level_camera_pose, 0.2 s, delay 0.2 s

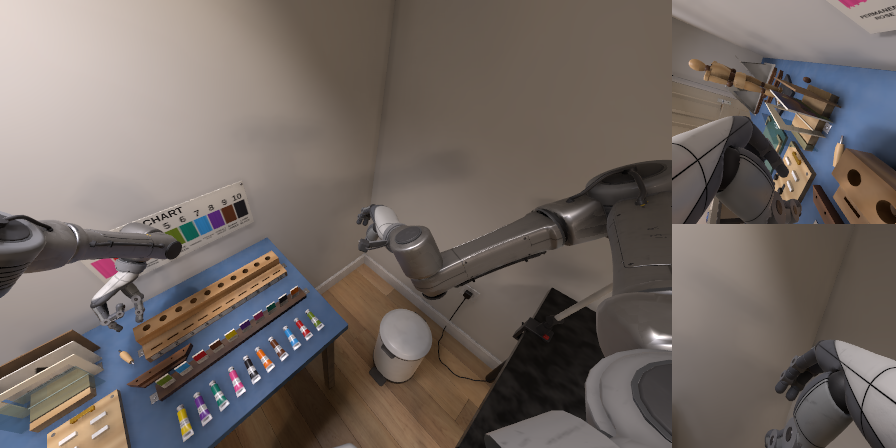R 73 470 486, -34 85 40, 9 -40 91, 42, tips 14 21 134, 26 79 135, 7 80 135, -11 44 71. L -563 650 318, 25 85 -46, 83 5 55, 16, tips 15 -28 134, 16 -73 136, 7 -47 81, -11 -43 71. Base. Head -13 42. Camera 802, 0 67 74, 100 0 0
R518617372466585540509460591042t500500500i500500500m500500500r500500500 L359662329525585454583505555016t500500500i500500500m500500500r500500500 B500500500 E500500

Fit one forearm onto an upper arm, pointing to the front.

R518617371466585540509460591042t500501499i501501500r499500499 L350669325520595475567505574017i499499500r500500501
